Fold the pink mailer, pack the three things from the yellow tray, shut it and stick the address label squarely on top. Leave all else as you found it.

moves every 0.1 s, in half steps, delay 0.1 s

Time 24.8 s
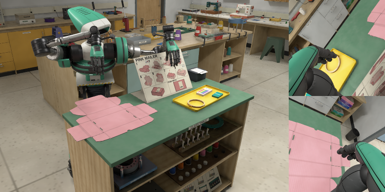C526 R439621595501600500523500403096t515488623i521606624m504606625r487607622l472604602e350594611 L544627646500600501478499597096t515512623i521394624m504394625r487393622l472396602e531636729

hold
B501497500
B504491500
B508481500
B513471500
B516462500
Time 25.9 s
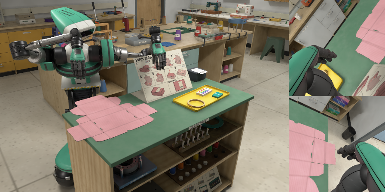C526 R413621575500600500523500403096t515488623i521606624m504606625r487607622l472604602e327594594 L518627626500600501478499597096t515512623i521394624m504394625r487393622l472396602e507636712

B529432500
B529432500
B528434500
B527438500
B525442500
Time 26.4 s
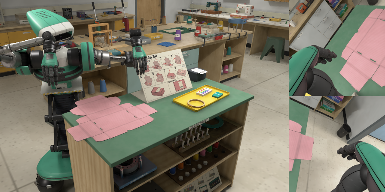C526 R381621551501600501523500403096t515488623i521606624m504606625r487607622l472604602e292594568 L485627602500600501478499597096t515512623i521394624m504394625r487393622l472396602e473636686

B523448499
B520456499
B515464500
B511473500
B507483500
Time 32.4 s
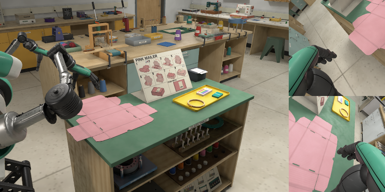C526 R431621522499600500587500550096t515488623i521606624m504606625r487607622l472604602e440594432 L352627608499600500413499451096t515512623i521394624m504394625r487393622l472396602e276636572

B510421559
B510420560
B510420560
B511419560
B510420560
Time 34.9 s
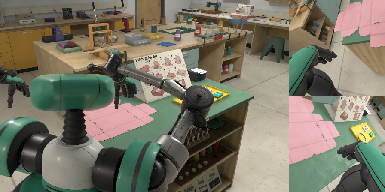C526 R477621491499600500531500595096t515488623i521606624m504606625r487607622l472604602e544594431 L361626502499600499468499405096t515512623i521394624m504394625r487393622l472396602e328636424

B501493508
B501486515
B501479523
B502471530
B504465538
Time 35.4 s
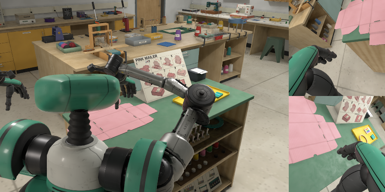C526 R477621491499600500525500597096t515488623i521606624m504606625r487607622l472604602e548594435 L361627495500600499474499403096t515512623i521394624m504394625r487393622l472396602e334636415

B505458544
B505453551
B505447557
B507442563
B508436568
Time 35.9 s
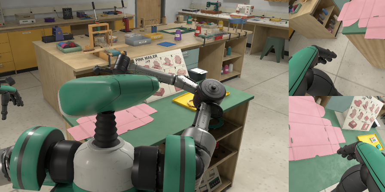C526 R480621491500600500509500600096t515488623i521606624m504606625r487607622l472604602e558594445 L365627476500600499490499401096t515512623i521394624m504394625r487393622l472396602e348636396

B509432572
B509429576
B510427579
B510425582
B510423583
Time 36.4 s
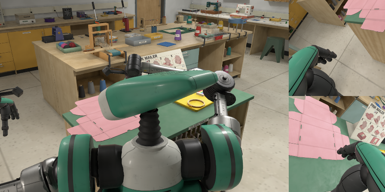C526 R485621491500600500481500598096t515488623i521606624m504606625r487607622l472604602e574594472 L379627444500600499519499402096t515512623i521394624m504394625r487393622l472396602e389636361

B510422584
B511421585
B511422584
B511423583
B510425580
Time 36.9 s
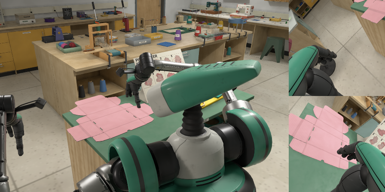C526 R490621494500600499453500588096t515488623i521606624m504606625r487607622l472604602e580594500 L402626418500600499546499411096t515512623i521394624m504394625r487393622l472396602e436636340

B510427578
B508431575
B508434571
B507439566
B507443561
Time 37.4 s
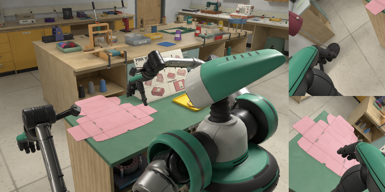C526 R494621496500600499434500575096t515488623i521606624m504606625r487607622l472604602e580594521 L426627402500600499566499425096t515512623i521394624m504394625r487393622l472396602e472636334

B506449555
B505454549
B504461542
B503467536
B502474528
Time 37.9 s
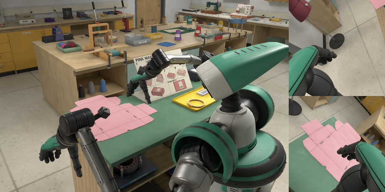C526 R496621499500600499421500561096t515488623i521606624m504606625r487607622l472604602e575594542 L447626394500600499579499438096t515512623i521394624m504394625r487393622l472396602e508636337

B501481520
B501488512
hold
hold
hold
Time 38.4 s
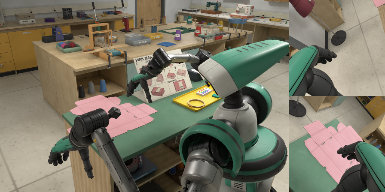C526 R496621500500600499418500558096t515488623i521606624m504606625r487607622l472604602e574594546 L451627392501600499581499441096t515512623i521394624m504394625r487393622l472396602e515636338

hold
hold
hold
hold
hold
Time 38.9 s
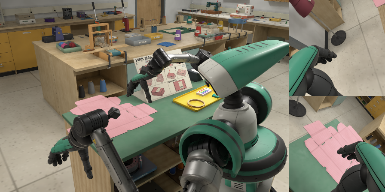C526 R496621500500600499419500558096t515488623i521606624m504606625r487607622l472604602e574594546 L451627392501600499581499441096t515512623i521394624m504394625r487393622l472396602e515636338

hold
Li499500500m500508500r500502501
Li497500500m500530494r500525500l501510505
Li495500500m501553474r501555484l504540505
Li495500500m502552453r502560458l507562484
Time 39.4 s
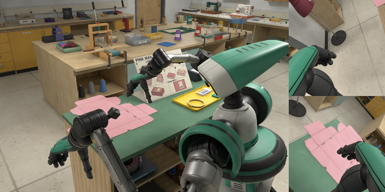C526 R496621499500600499419500558096t515488623i521606624m504606625r487607622l472604602e574594546 L451627392501600499581499441087t515512623i518395624m504425618r488421621l473409608e515636338

Lm502531457r502539446l506553457
Ll503526456
Ll500503472
Lm500500497r501500496l500500493
Lm500500499l501500498
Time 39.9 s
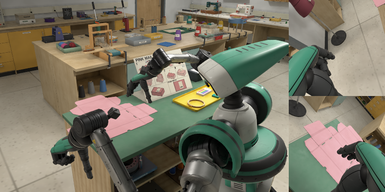C526 R496621499500600499419500558096t515488623i521606624m504606625r487607622l472604602e574594546 L451627392501600499581499441072t515512623i515395624m506456575r490460567l478462562e515636338

Rm500498500 Lr500500499l501500498
Ri498500500m500481499r500489501l500498501
Ri496500500m500456485r500458494l502476507 Ll500499498
Ri495500500m502444462r502436467l506446496
Rm502458456r503448447l507438468
Ri498500500m502481468r502475456l504461454
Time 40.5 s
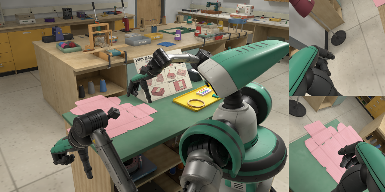C526 R496621499500600499419500558081t515488623i517606624m504562610r488564614l474578609e574594546 L451627392501600499581499441072t515512623i515395624m506456575r490460566l479461560e515636338

Rl502488462
Rm500499494
Rm500500495r500501495l501501494
Rl500500498
R498504496494500499500
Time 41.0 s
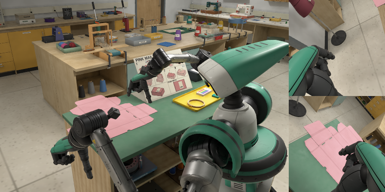C526 R496621499500600499419500558072t515488623i516605624m506543575r490540568l479539560e574594546 L451627392501600499581499441072t515512623i515395624m506456575r490460566l479461560e515636338

R493516489480502498500
R485530480459506497500e499526512
R478542468439510493500e502534516
R469544459416516492500e505546522
R460538454396528490500e507564527
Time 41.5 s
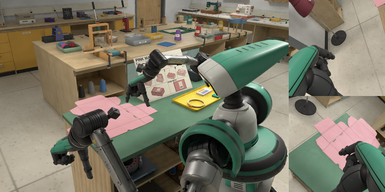C526 R492627493503595468422522558072t515488623i516605624m506543574r490540566l478539560e573601549 L451627392501600499581499441072t515512623i515395624m506456575r490460566l479461560e516635338

R449520460378540486500e511572529
R435502481365554482500e515580528
R418486518358566479500e521584526
R405482564356578475500e527588523
R399492615358586471500e533586520
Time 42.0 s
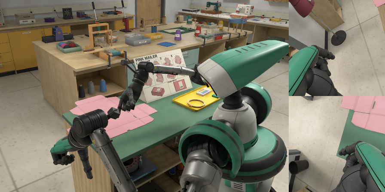C526 R476626486480517403450583525072t515488623i516605624m506543574r490540566l478539560e577620555 L451627392501600499581499441072t515512623i515395624m506456575r490460566l479461560e515636338

R404514662363590468500e536584516
R418544695373590467500e538576512
R442570706386584469500e537566508
R467590697402576471500
R488594671423566477500
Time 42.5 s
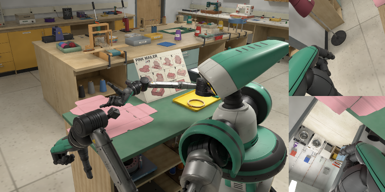C526 R453632531419451467468583454072t515488623i516605624m506543574r490540566l478539560e585637557 L451627392501600499581499441072t515512623i515395624m506456575r490460566l479461560e515636338

R501580631444552483500
R506556584464534488500
R505526540481516494500
R503508512
hold
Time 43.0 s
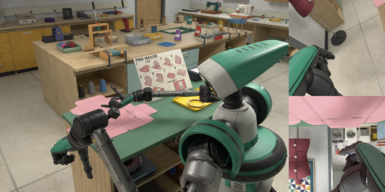C526 R452647557410458511460567438072t515488623i516605624m506543574r490540566l478539560e589643557 L451627392501600499581499441072t515512623i515395624m506456575r490460566l479461560e515636338

R500498500
hold
hold
R498496500498502500500
R493486505494506503500
R484470514487514508500e487496495
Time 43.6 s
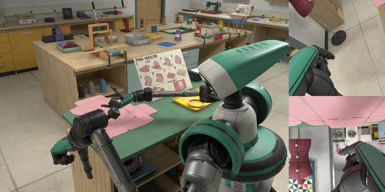C526 R451646557411457514459566437072t515488623i516605624m506543574r490540566l478539560e588643557 L451627392501600499581499441072t515512623i515395624m506456575r490460566l479461560e515636338

R475456525477524511500
R470448536467532510500
R469448542457540509500
R470454550446546506500e461502480
R475472545437548499500e457504475
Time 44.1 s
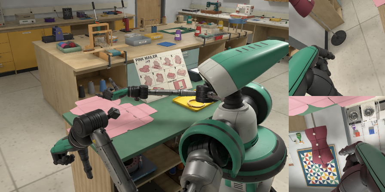C526 R445636566421459546439546435072t515488623i516606624m506543574r490540566l478539560e583642555 L451627392501600499581499441072t515512623i515395624m506456575r490460566l479461560e515636338

R480498535430548490500e455504473
R488522520425544479500e452502469
R499548512418540469500e454500469
R518560518413536464500e463490476
R537568526411534464500e474486485
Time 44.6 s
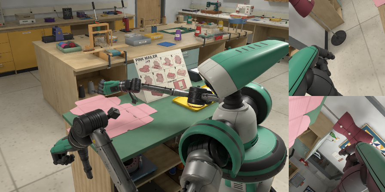C526 R444644576448522582419517444072t515488623i516605624m506543574r490540566l478539560e570642547 L451627392501600499581499441072t515512623i515395624m506456575r490460566l479461560e515636338

R547560519413528466500
R546548499418520469500
R540536477426510472500
R532526468437504477500
R526514467450500482500
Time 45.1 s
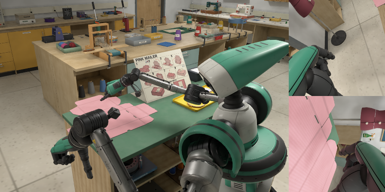C526 R454657574471577557414504449072t515488623i516605624m506543574r490540566l478539560e567639546 L451627392501600499581499441072t515512623i515395624m506456575r490460566l479461560e515636338

R519506474464500488500
R512500484481500492500
R505500493
R502500498498500498500
hold
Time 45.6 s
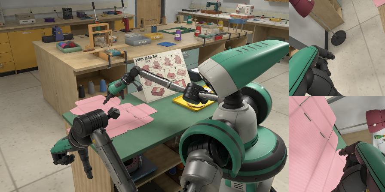C526 R458659569477589539414500449072t515488623i516605624m506543574r490540566l478539560e566637545 L451627392501600499581499441072t515512623i515395624m506456575r490460566l479461560e515636338

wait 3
L500500500
L498504498502498500500
L494510499504498498500
L492516497505496495500e498514504
L488522497505494495500e497520506
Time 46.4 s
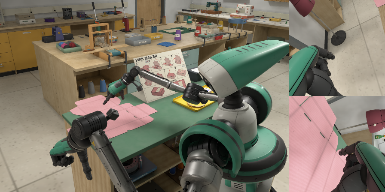C526 R458659569477590538414500449072t515488623i516605624m506543574r490540566l478539560e566637545 L450629392502600501582499443072t515512623i515395624m506456575r490460566l479461560e516637338

L484528498507492495500e497526508
L480538502509492493500e499530508
L479544507513492490500e497534512
L477550513515492490500e498538514
L476554519515492490500e492542521
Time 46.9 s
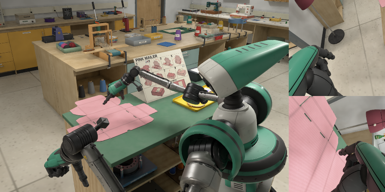C526 R458659569477590538414500449072t515488623i516605624m506543574r490540566l478539560e566637545 L446637393508599510585498448072t515512623i515395624m506456575r490460566l479461560e515643340

L475560529515494488500e489546525
L475562543515496488500e484548532
L475564557515498488500e480548539
L476564573515500488500e477550547
L480560589515502488500e472546554
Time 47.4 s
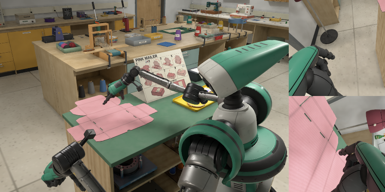C526 R458659569477590538414500449072t515488623i516605624m506543574r490540566l478539560e566637545 L439654406519595524587495450072t515512623i515395624m506456575r490460566l479461560e510656349

L484556605515504488500e469544560
L488550620513508490500e466540567
L496540635511512493500e462534573
L503530647508514497500e459526577
L512518656506516499500e457516582
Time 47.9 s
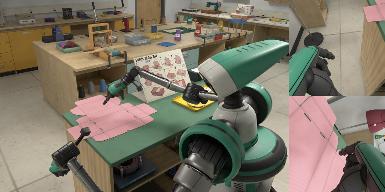C526 R458659569477590538414500449072t515488623i516605624m506543574r490540566l478539560e566637545 L437665437529591530582493443072t515512623i515395624m506456575r490460566l479461560e501664366

L521508659504518504500e458508584
L531498659503520506500e460498583
L538492655499520510500e462490583
L544484650498520514500e463480581
L549480641496520517500e465474579
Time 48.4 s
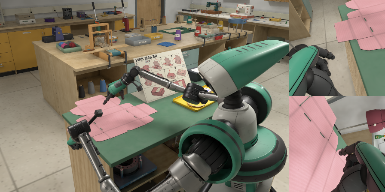C526 R458659569477590538414500449072t515488623i516605624m506543574r490540566l478539560e566637545 L445665476529592525571497429072t515512623i515395624m506456575r490460566l479461560e490663387

L552476631496520519500e469468574
L554476616494518521500e472464570
L553476605494518521500e477460563
L549478591495516523500e481458557
R500498500 L543480577495514523500e484458550
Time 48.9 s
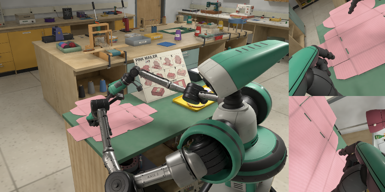C526 R458659569477590538414500449072t515488623i516605624m506543574r490540566l478539560e566637545 L457660504516598515558503419072t515512623i515395624m506456575r490460566l479461560e483653405

L540482566495510523500e487462544
L535486556494510521500e491464539
L529486545494508519500e494466533
L522490534496506515500e495472525
L517492524497504512500e496478519
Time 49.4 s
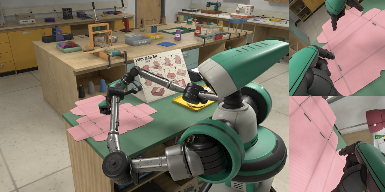C526 R458659569477590538414500449072t515488623i516605624m506543574r490540566l478539560e565637544 L464657518500600509550507414072t515512623i515395624m506456575r490460566l479461560e481644414

L512496519499504508500e497484512
L507494511499502506500
hold
hold
hold
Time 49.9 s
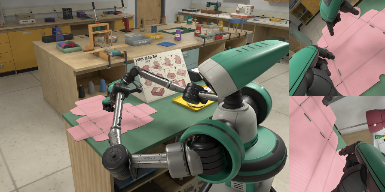C526 R458659569477590538414500449072t515488623i516605624m506543574r490540566l478539560e565637545 L465656520496600507549509413072t515512623i515395624m506456575r490460566l479461560e480642416

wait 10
Rt500503501i500497501 L502504502t500498501i500502501
Rt500506502i500494502r500500499 L504508504i500504502
R500500498t500502500i500499500 L506512503t500497501i500506502
R500502498t500505501i500495501 L508512503t500493502i500512503m500500498r500500498l500500498
Rt500505500 L508512503t500496501i500502501m500500499r501500500l501500500
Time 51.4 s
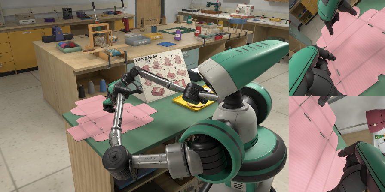C526 R458659569477590538414500449065t515492624i516601625m506543574r490540566l478539560e565637544 L466658521496600507549509413067t515510624i515399625m506456575r490460566l479461560e480642416

R502502498t500506500 L506512503t500493502i500506501r500500499l500500499
R502504498t500505500 L506512503t500500499i500497499m500500501r500500501l500500501
R500506498t499505500i499501498 L506512503t500498499i500501499
R500508500t499503500i499498499 L506510503i500500499
R500508498t500510501i500497501m500500498r500500499l501500499 L506510501t500496499i500503499
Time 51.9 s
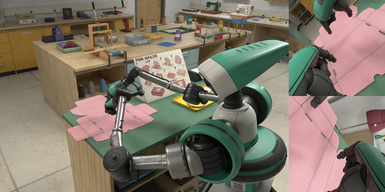C526 R458661568477590538414500449053t515501624i515593626m506543574r490540566l478539560e566638544 L468661522496600508549509413058t515503624i515405626m506456574r490460566l478461560e481644416

R500510500t500502500i500503499m501500500r500500501l501500500 L506512501t500496501i500503501
R500512498t500503498i500498499m500500501 L506512503t500487501i500511501m500500498r500500498l501500498
R500516498t500502494i500494494r500500501 L504512504t500498500i500501500m500501500r500500501l501500500
R502516498t500504492i500491491 L506512503t500491500i500507500m500500499r500500499l500500499
R502518500i500496494 L506512503t500503499i500496499m500500501r500500501l500500501
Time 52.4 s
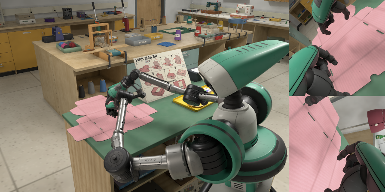C526 R458664568477590538414500449042t515508620i515586622m506543575r490540566l479539560e566640544 L469664522496600507549509413046t516495625i515411626m506457574r490460566l479461559e482646417

R500520500t500503500i500497498m500500499r500500499 L506512503500502500500t500499497i500501496
R500522500t502500499i500500498m500500499 L506510503t500499493i500501493
R500528498t501500499 L506512501t500494499i500504501
R500546500t499500497 L506510503t500486499i500513501m500500497r500500498l500500498
R500562500t499500498m500500501 L506512503t500499496i500504492m500500501r500500501l501500500
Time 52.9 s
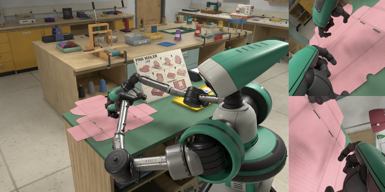C526 R458672568477590538414500449040t516509616i515584617m506544574r490540566l479539560e567643544 L471667523496600507548509413037t516488622i515416625m506456574r490460565l479461559e482647417

R500560500t499500499 L506512503t499502494i500500492m500500501r500500501l500500501
R500548500 L506512501t499506494i500495492l500500501
R500532500502498502500 L506510501t499499492i500500492
R502526500 L506510503t500496492i500503492
R502522500 L506512503t501495493i501504494
